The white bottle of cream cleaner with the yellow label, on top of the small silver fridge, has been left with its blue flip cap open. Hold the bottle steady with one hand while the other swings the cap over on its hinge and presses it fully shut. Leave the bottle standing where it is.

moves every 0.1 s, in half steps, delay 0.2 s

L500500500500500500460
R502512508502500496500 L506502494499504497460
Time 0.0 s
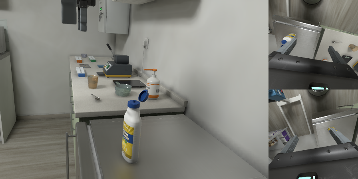C516 R468503348500600500469500595110e415437310 L448508448500600500469500595110e385449442

R507528522504498488500 L517506484498510492460e493496517
R513548534509498480500 L531512476495518488460e495500527
R517564548512496473500 L541514465493524483460e500508530
R520576556514496469500 L549518460493530480460e504514534
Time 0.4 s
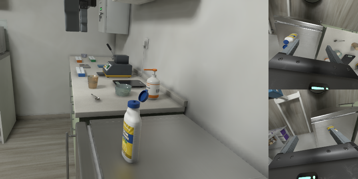C516 R469507351505600502468500595110e416438308 L451509446503600499474502596086e385449443

R521584561516496466500e548556469 L552522458494532477460
R522586564517496464500e551560482 L554524459495532475460
R522586564515496463500 L555524457495532475464
R520586563515496463500 L553524456496532473500
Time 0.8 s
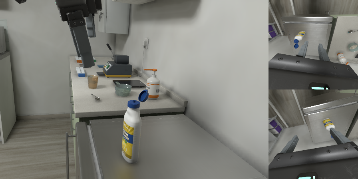C516 R473523363528595512465498594110e425447299 L461513438517598493496508600028e385451450

R519588562515496463500e549572524 L551528455497532471500
R520588561515496463500e550584529 L551528459499530472500
R520590561516496461500e554604531 L552532458502530471500
R520590556516496461500e549614540 L552534458502530471500
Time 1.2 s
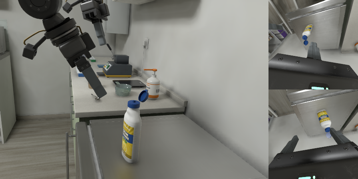C516 R477541376550583523462497593110e434459302 L472519429533593485520508598000e387456455

R519590553514498462500e543624543 L549536460502530471500
R516590554514496462500e538646534 L548538462504530471500
R514590555514496462500e529662518 L544538465505528469500
R515586549513498464500e514652508 L541540465507526470500
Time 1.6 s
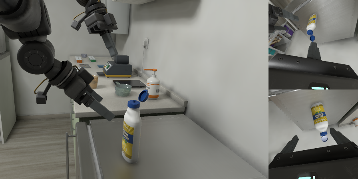C516 R481562389572561534459497591110e446490312 L484527420549584478544498590000e391464458

R513580539511498467500e502602513 L538538468507524470500
R510564528508498473500e496548525 L532532474506520476500
R504548522506500476500e496522541 L521526482506514480500
R500528516504500484500e496508537 L513516489504508488500
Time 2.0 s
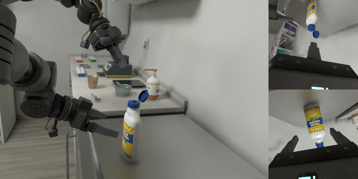C516 R484577397582543539458499591110e447510314 L492534413560576473556485581000e394470460

R501512507
hold
R499500497500498500500
L498500499
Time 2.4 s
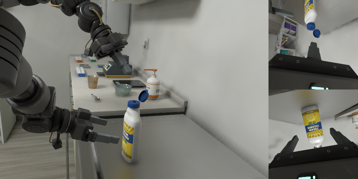C516 R484582400585534539458500591110e447513320 L494537412563572471559479578000e395474460

R499500502
hold
hold
R516506509500500500492 L513502505
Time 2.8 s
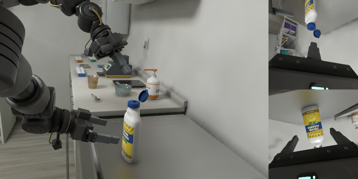C516 R484582400585534540457500590110e447512320 L494537412563572471559479578000e395474460

R534512516 L529504509
R554516527e494520520 L544510515
R565518531e495528518 L551516519
R571514533e493526526 L558524520
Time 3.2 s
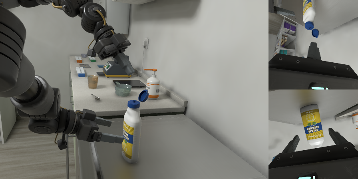C516 R489583402585534540457500591102e446513322 L498537413563572471559479578000e397476458

R567508532e491518534 L557530517
R552502526e492512527 L550540518
R534500516500500500475e494508520 L540550515499500497500
R516500509 L527556510
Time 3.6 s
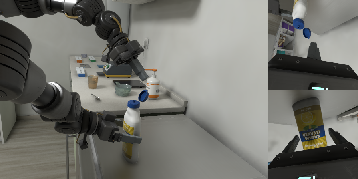C516 R504586410585534540458500591102e444519329 L511544418563573471559480578000e403488447

L513556505
L504546500500500500500
L500534500
L498520499
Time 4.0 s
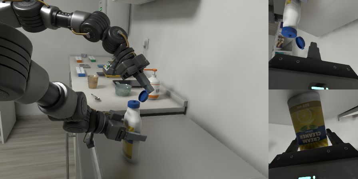C516 R506586411585534540458500591079e444519330 L515555419563572471559480578000e406498443

hold
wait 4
L498498499
hold
hold
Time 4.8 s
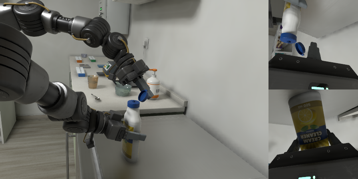C516 R506586411585534540458500591079e444519330 L515558419563572471559480578000e406500443

hold
L490486493
L481474485
L471460473
L466458466
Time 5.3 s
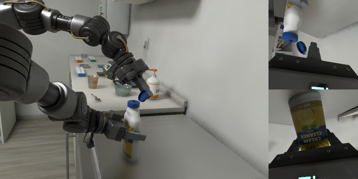C516 R506586411585534540458500591079e444519330 L514556418563572471559480578000e406499444

R497498501 L464468465
L463486471e487464520
L463500480
L464510483
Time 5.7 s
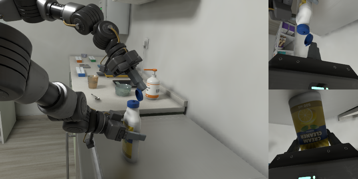C516 R506586411585534540458500591079e444519330 L507549411563572471559479578000e403489450

L471518487
L481524490
L489524494
R498498499 L496524498
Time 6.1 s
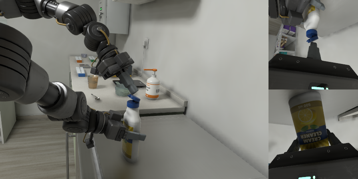C516 R506586411585534540457501591079e444519330 L500552408563572471559479578000e401486454

L500524500
L500530500
L500530500
hold
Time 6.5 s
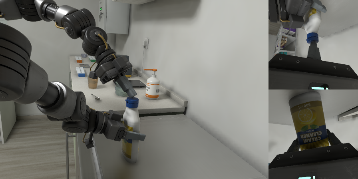C516 R505586411585534540457500590079e444520330 L500554407565570470559479578000e401488455

hold
L499536502
L500538500
L499540502
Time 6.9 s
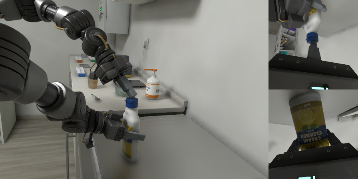C516 R506586411585534540457500590079e444520330 L500554407565570470559479578000e401488455

hold
L499540502
hold
L497536501
L493514501
L490494501e497478494
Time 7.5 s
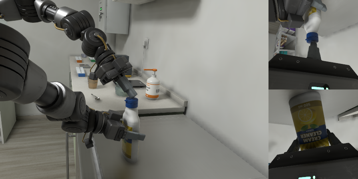C516 R505586411585534540457500591079e444520330 L500554407566569470558479578000e401489456

L493490501
hold
hold
hold
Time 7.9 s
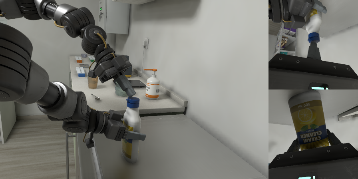C516 R506586411585534540458500591079e444519330 L499553407563572471559480578000e401486455

L502510501
L503522499
L503528499
L500532500
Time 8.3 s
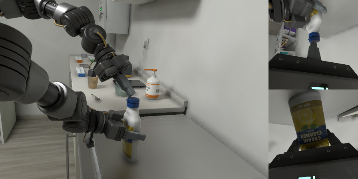C516 R506586411585534540458500591079e444519330 L499554407563572471559480578000e401486455

L500534500
hold
hold
L499534502
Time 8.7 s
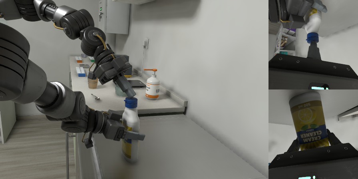C516 R505586411585534540458500591079e444520330 L499554406565570470559479578000e401488455

hold
R505500503 L495534502
R510500503 L494534503
L495536504
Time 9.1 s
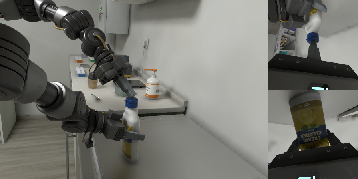C516 R505586411585534540458500591079e444520330 L499554407565570470559479578000e401488455

L497536501
hold
hold
R504500500 L495512502
R503500499500502500531 L494488503
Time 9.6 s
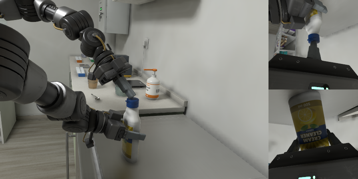C516 R506586411585534540457500590079e444520330 L499555407565569470558478578000e401488456

R503502499 L496466503
L497444501501500503540e489458494
L491436500502500501540e489456494
R493498496 L491434500500500500540e488456498
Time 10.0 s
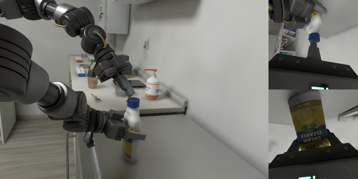C516 R507586411585534539458500591090e444520330 L499550407563572471559480578000e400483456

R478500490 L491442500500500500540
R462498482 L492448502500500500540
R438490471e511476467 L488456501500500500540
R419480461 L488458501500500500540
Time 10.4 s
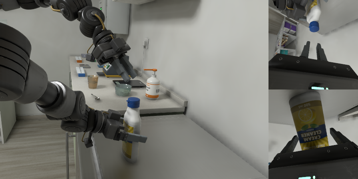C516 R503586410585534539458500591110e445519327 L497537407563572471559479578038e397475456

R411468459 L486464501500500500540
R414462461 L488470501500500500536
R435464469 L491482500
R457474479 L495488502
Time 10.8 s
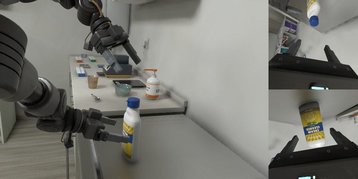C516 R487581402585534539458500591110e447515317 L494529408563572471559480578095e395470457

R480486491
R492494498
hold
hold
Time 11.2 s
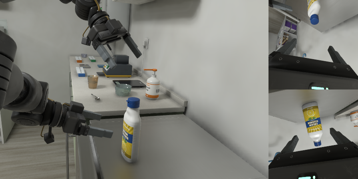C516 R479576398585534539458500591110e447518312 L493527408563572471559480578110e394469457

hold
hold
R500502500
R503502499e501490507 L501502498
hold
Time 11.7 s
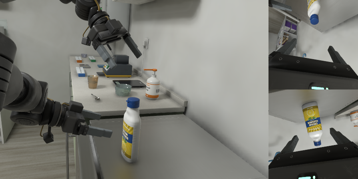C516 R479576398585534539458500591110e447518312 L493527408563572471559480578110e394469457

L500500500
R498500499
hold
hold
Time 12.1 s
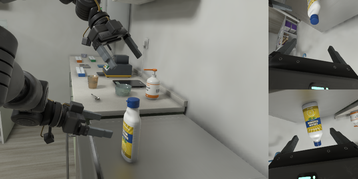C516 R479576398585534539458500591110e447516313 L493527408563572471559480578110e394469457

hold
hold
hold
hold
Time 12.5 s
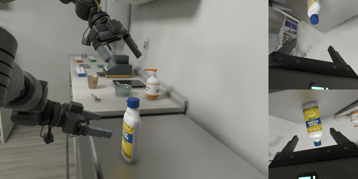C516 R479576398585534539458500591110e447517313 L493527408563572471559480578110e394469457

hold
hold
hold
hold
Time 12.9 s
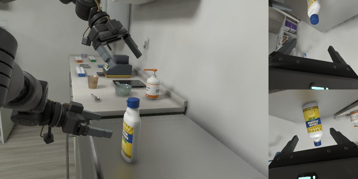C516 R479576398585534539458500591110e447517313 L493527408563572471559480578110e394469457

done
